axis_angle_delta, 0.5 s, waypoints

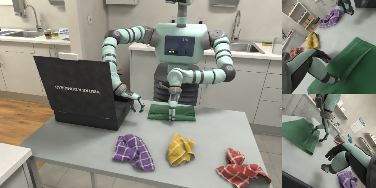R 594 -165 67, 4 26 -97, 18 95 26, 22, tips 13 22 104, 18 57 105, 3 57 105. L 532 -1 23, -11 -1 -99, -99 -10 11, 56, tips 13 -5 104, 18 -74 106, 4 -73 105. Base. Camera 1502 36 598, -88 -18 -43, -20 98 1

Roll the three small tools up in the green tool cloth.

right position: 0.0 0.0 0.0; thumb: 0.0 -0.1 0.0; index: 0.0 0.0 0.0; middle: 0.1 0.1 0.0
left position: 0.0 0.0 -0.6; rotation: -0.29 -0.92 -0.27 0.2; gripper: 5.1; thumb: 0.0 -0.4 0.0; index: 0.0 0.2 0.0; middle: 0.0 0.3 0.0
base: 0.0 0.0 0.0
